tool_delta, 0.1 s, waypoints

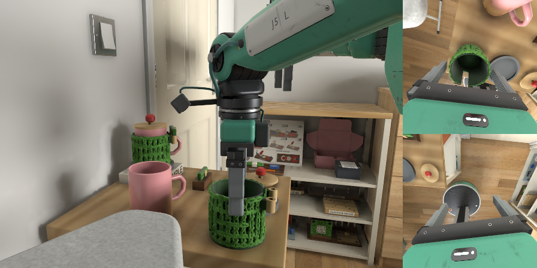R 227 48 871, 1 100 1, 5 -1 100, 110. L 58 194 466, 1 100 0, 17 0 99, 110. Camera 1070, 0 21 98, 100 1 0

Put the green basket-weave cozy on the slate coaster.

R500499500501501500500 L500499503
